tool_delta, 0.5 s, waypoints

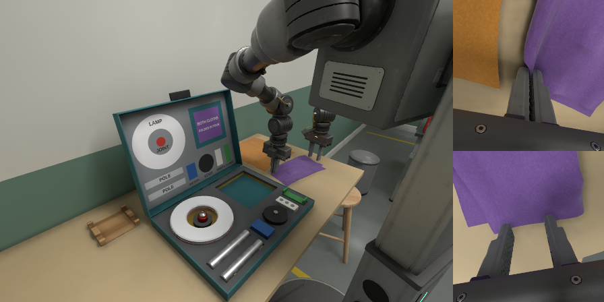R 427 515 940, 0 100 0, -57 0 82, 35. L 217 529 836, 0 100 0, 70 0 -71, 2. Base. Camera 546, 1 47 88, 100 -2 0

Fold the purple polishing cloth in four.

R493478518500500506497 L499500500500500500501 B500500500
